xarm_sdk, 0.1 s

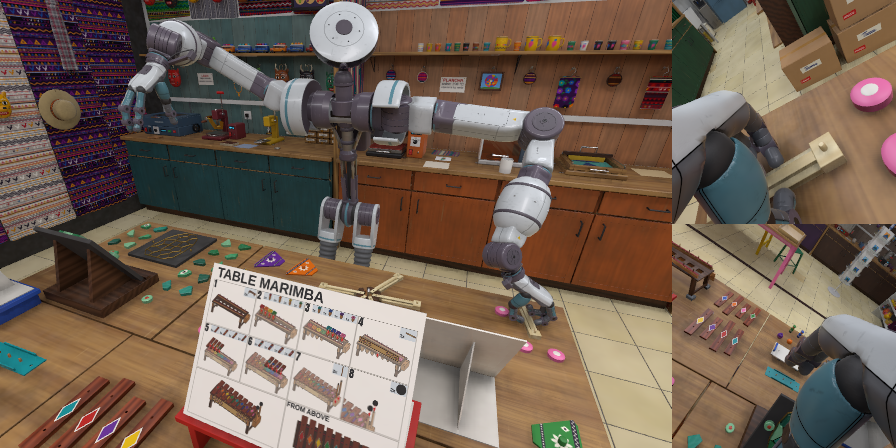R 557 -413 1378, 0 0 -100, 100 0 0, 119, tips 21 -14 152, 30 130 154, 6 130 155. L 327 750 799, 0 1 -100, 16 -99 -1, 13, tips 24 -34 133, 26 -80 135, 9 -54 93. Base. Camera 1330 492 1536, -84 -34 -43, -37 93 1
right.set_servo_cartesian([557.4, -413.2, 1377.8, 179.8, -0.1, 90.0])
right.set_gripper_position(850)
right.move_thumb(21.3, -13.6, 151.9)
right.move_index(30.0, 129.6, 153.6)
right.move_middle(5.7, 130.3, 154.5)
left.set_servo_cartesian([327.0, 750.4, 799.3, -179.3, 0.1, 9.3])
left.set_gripper_position(93)
left.move_thumb(24.2, -33.6, 133.4)
left.move_index(26.0, -79.8, 135.1)
left.move_middle(8.5, -54.4, 92.7)
base.move(0.0, 0.0, 0.0)

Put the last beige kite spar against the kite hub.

right.set_servo_cartesian([557.7, -412.9, 1377.9, 179.8, -0.1, 90.0])
right.move_thumb(21.2, -13.5, 151.9)
left.set_servo_cartesian([327.4, 749.9, 798.1, -179.4, 0.2, 9.2])
left.set_gripper_position(0)
left.move_thumb(25.2, -41.6, 130.4)
left.move_index(27.0, -72.8, 132.1)
left.move_middle(8.5, -53.3, 88.8)
